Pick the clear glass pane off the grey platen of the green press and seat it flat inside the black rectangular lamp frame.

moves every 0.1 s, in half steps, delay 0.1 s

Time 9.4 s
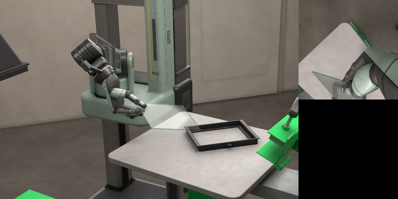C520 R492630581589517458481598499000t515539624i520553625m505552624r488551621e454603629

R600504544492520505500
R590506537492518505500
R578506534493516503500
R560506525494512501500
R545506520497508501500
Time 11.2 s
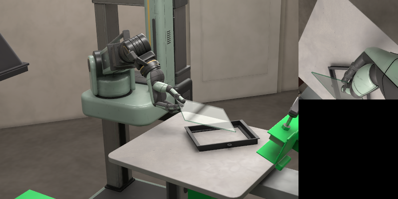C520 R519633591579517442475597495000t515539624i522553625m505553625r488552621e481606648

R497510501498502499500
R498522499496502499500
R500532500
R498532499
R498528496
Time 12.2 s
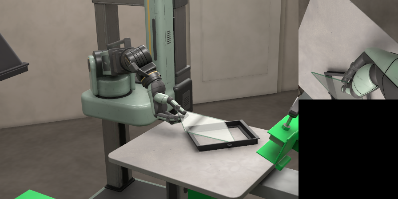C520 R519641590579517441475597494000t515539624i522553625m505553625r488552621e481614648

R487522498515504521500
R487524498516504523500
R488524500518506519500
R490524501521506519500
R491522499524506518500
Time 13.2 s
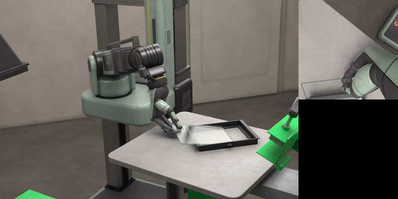C520 R516652590566552446452585522000t515541624i522554626m505554626r487555623e489610637

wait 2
Rt504525488i498484493m500491495r501493497
Rt501509497i499495498m500497498r500498499
R496498499t500499500i501500500m501500500r500501500
R494498498i501501500m501501500
R479496496t501500500i501500500r500501500
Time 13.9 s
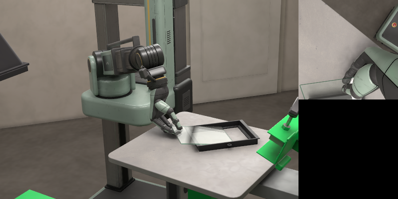C520 R515652590566553447451584524002t514539624i521556626m504555626r487557623e490609636

R462496492t501500500i500501500m500501500r500501500
R441498488t501498500i501503500m500503500r500503500
R432498487501498503500t501494499i500507499m500507499r500506499
R452494483502488504500t501493499
R479490481506474509500t500494500i499504500r500503499
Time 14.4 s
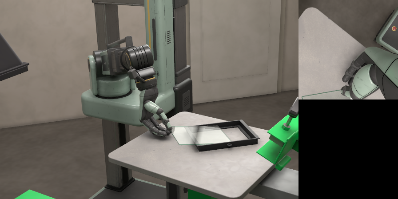C520 R506652588566554448450583524011t515534624i522560625m505560626r487562622e483609634

R501486477507466512500t500498500m499501500
R508486477508462513500t500500501
R510486478508460513500i500499500
R510486478508460513500t500501500
R510486478508460513500t500501500
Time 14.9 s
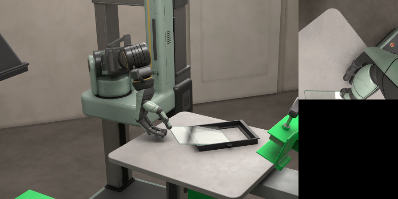C520 R506650584572562469439578514017t515531625i521562626m504563625r487563622e482605624

R510486478508462513500
R511486479510462511500
R511488479510460511500r500499500
R511490479508460513500
R510494480507462512500
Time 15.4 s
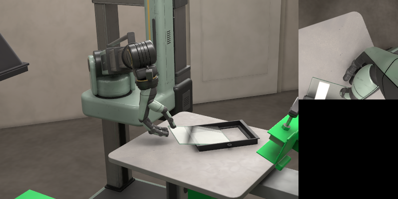C520 R509648580571570495430571499016t515532624i521562626m504563625r487563622e486600611

R509496482505466510500
R507498486505472508500
R503498492504482505500
hold
hold
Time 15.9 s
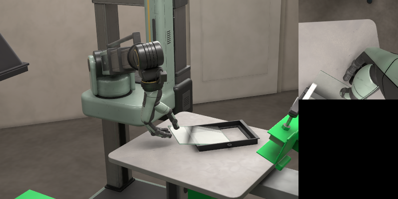C520 R511648578566575512427567487016t515532624i521562626m504563625r487562622e491599603

hold
R501494498
R507492497
R514492500
R522496503
R526500505
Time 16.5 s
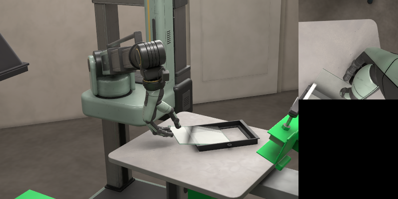C520 R512647578565575512427567487016t515532624i521562626m504563625r487562622e492598602

R527502506
R524502506
R524502506
R524500506
R526500508
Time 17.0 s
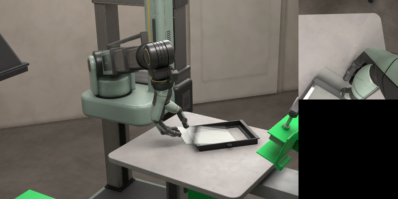C520 R518648579565575512427567487016t515532624i521562626m504562625r487562622e497598603

R526500508
R524502506
R524502506
R526502505
R526502505
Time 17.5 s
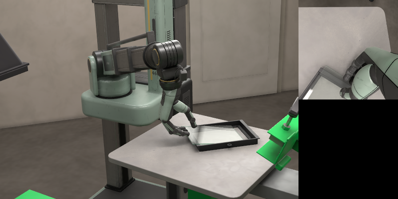C520 R524648580565575512427567487016t515532624i521562626m504562625r487562622e502599604

R524502504
R518500505
R514500504
hold
R502498501
